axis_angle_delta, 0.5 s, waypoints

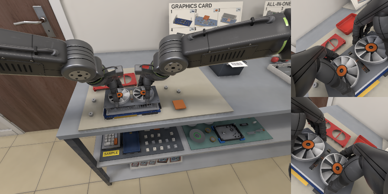R 476 -51 64, -15 21 -97, 98 15 -12, 81, tips 12 -9 104, 18 87 105, 3 81 105, -11 80 102, -23 80 90. L 474 38 65, -15 -21 -97, -99 12 12, 81, tips 12 8 104, 18 -88 104, 3 -82 105, -11 -81 102, -23 -88 86. Base. Camera 135 -11 386, 70 -10 -71, -14 -99 0

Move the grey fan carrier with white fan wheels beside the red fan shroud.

right position: 0.0 0.0 1.1; rotation: -0.73 0.43 0.53 0.1; gripper: 6.6; thumb: 0.0 1.6 0.3; index: 0.0 -0.6 0.2; middle: 0.0 -0.4 0.0; ring: 0.0 -0.2 0.0; little: 0.0 0.1 0.0
left position: 0.0 0.0 1.0; rotation: 0.83 0.17 -0.53 0.1; gripper: 6.6; thumb: -0.1 -1.7 0.3; index: 0.0 0.7 0.2; middle: 0.0 0.4 0.0; ring: 0.0 0.2 0.1; little: 0.0 0.0 0.0
base: 0.0 0.0 0.0
